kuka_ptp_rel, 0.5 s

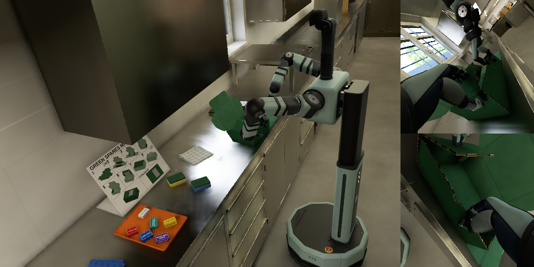R joints 112 4 58 110 54 15 -1, 424 16 953, -20 -5 -98, 94 26 -20, 0, tips 14 33 104, 18 43 105, 5 41 105, -10 37 101. L joints 123 53 1 116 -42 -18 -100, 433 179 997, 24 -51 -83, -37 74 -56, 65, tips 12 -2 105, 18 -78 105, 3 -79 105, -10 -77 102. Torso joints 810. Base. Camera -450 1673 1975, 57 -66 -48, -80 -59 -14

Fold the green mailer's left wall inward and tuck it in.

R: PTP_REL {A1 -0.02, A2 0.02, A3 -0.02, A4 -0.04, A5 -0.03, A6 -0.01, A7 -0.06}
R: GRIP(0.1)
L: PTP_REL {A1 2.70, A2 2.31, A3 -2.38, A4 13.72, A5 1.46, A6 23.80, A7 -3.52}
L: GRIP(70.4)
L: SET_thumb({thumb_x 0.0, thumb_y 1.9, thumb_z 0.0})
L: SET_index({index_x 0.2, index_y -2.0, index_z 0.4})
L: SET_middle({middle_x 0.3, middle_y -1.7, middle_z 0.4})
L: SET_ring({ring_x 0.0, ring_y -1.9, ring_z 0.0})
